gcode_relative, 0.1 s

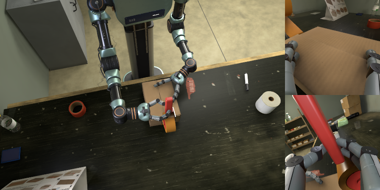R 648 -26 296, 10 99 -5, 94 -11 -31, 18, tips 0 -16 145, 12 14 146, -12 23 148. L 462 24 119, 47 -86 -23, -88 -46 -7, 126, tips 0 75 146, 12 -74 147, -12 -74 146. Base. Camera 1084 -205 1318, -47 7 -88, 24 97 -5

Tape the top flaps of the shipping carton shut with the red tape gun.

T1 G91 G1 X-0.3 Y0.2 Z1.0 A0.0 B-2.1 C0.1 S2.7
